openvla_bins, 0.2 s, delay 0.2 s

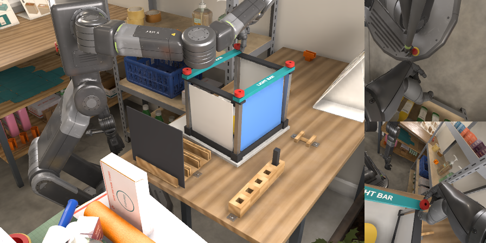R 204 -275 1399, 6 83 56, -44 -48 76, 20, tips 15 23 124, 15 72 125, 6 43 73, -10 40 64, -21 39 58. L -361 139 2050, -7 16 98, -33 -94 13, 27, tips 15 -17 124, 15 -76 126, 7 -44 74, -10 -40 66, -21 -39 59. Base. Camera 1629, -5 -83 -56

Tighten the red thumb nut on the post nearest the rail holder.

128 127 128 129 120 123 34 128 128 128 128 128 128 128 128 128 128 128 128 128 128 128 128 128 128 128 128 128 72 128 128 128 128 128 128 128 128 128 128 128 128 128 128 128 128 128 128
